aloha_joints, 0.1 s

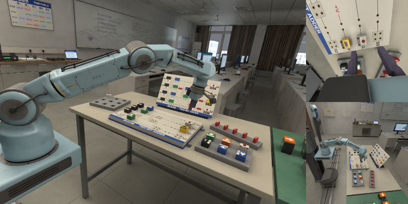R joints 40 62 17 45 -35 96 -150, 637 -352 142, 0 19 -98, 100 2 1, 46. Torso joints 506. Base. Camera -128 -613 415, 80 51 -31, 56 -83 7
[0.695, 1.075, 0.297, 0.787, -0.603, 1.677, -2.614, 0.64, 0.506, 0.000, 0.000, 0.000]

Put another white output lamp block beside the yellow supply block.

[0.692, 1.072, 0.298, 0.794, -0.601, 1.671, -2.606, 0.64, 0.506, 0.000, 0.000, 0.000]
